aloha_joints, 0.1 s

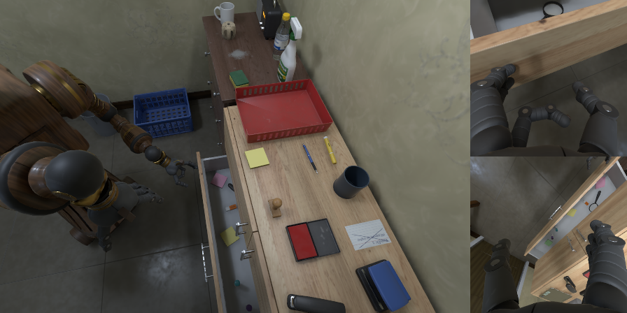R joints 115 -22 3 10 -115 -65, 652 30 709, 0 0 -100, 0 100 0, 126, tips 0 -75 145, 23 74 147, 0 74 147, -23 74 147. L joints -26 19 114 -6 -50 125, 441 368 121, 65 21 -73, 32 -95 0, 97, tips 0 50 145, 23 -61 147, 0 -65 147, -23 22 97. Torso joints 452. Camera 940 26 1271, -27 44 -86, 83 55 2
[-0.447, 0.333, 1.989, -0.103, -0.865, 2.187, 0.77, 0.000, 0.050, 0.145, 0.023, -0.061, 0.147, 0.000, -0.065, 0.147, -0.023, 0.022, 0.097, 2.001, -0.391, 0.046, 0.177, -2.012, -1.136, 1.00, 0.000, -0.075, 0.145, 0.023, 0.074, 0.147, 0.000, 0.074, 0.147, -0.023, 0.074, 0.147, 0.452]

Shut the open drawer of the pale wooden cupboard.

[-0.363, 0.407, 1.915, -0.011, -0.879, 2.169, 0.77, 0.000, 0.050, 0.145, 0.023, -0.079, 0.142, 0.000, -0.066, 0.146, -0.023, 0.022, 0.098, 1.979, -0.393, 0.086, 0.170, -2.032, -1.132, 1.00, 0.000, -0.075, 0.145, 0.023, 0.074, 0.147, 0.000, 0.074, 0.147, -0.023, 0.074, 0.147, 0.452]
